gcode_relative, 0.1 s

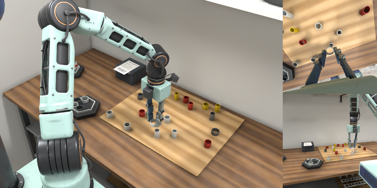R 467 21 105, 0 0 -100, -9 -100 0, 33. Base. Camera -261 -518 907, 61 51 -60, 65 -76 1

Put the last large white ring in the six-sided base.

G91 G1 X-4.7 Y21.9 Z0.0 A-0.3 B-0.1 C-1.0 S28.8
